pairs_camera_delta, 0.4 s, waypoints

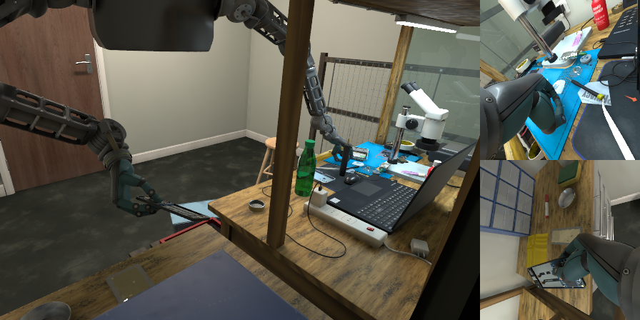R -186 94 653, 93 33 -13, -36 87 -35, 0, tips 20 42 123, 21 56 126, 2 51 124, -12 47 118. L 467 11 1349, 5 92 39, -99 9 -8, 0, tips 18 -41 107, 20 -52 108, 7 -44 69, -10 -41 61. Base. Camera 516, 4 -92 -39

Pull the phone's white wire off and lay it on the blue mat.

R: position x=+0 y=+0 z=+0 rotation rx=+0.0 ry=+0.0 rz=-0.1 thumb thumb_x=-8 thumb_y=+37 thumb_z=-22 index index_x=-2 index_y=-29 index_z=-17 middle middle_x=+4 middle_y=-11 middle_z=-6 ring ring_x=+1 ring_y=-2 ring_z=-1 | L: position x=+0 y=+3 z=+0 rotation rx=+0.0 ry=+0.0 rz=-0.1 grip=+1 thumb thumb_x=-1 thumb_y=-3 thumb_z=-2 index index_x=+0 index_y=+4 index_z=-3 middle middle_x=+0 middle_y=+0 middle_z=-1 ring ring_x=+0 ring_y=+0 ring_z=+0 | base forward=+0 left=+0 turn_left=+0.0
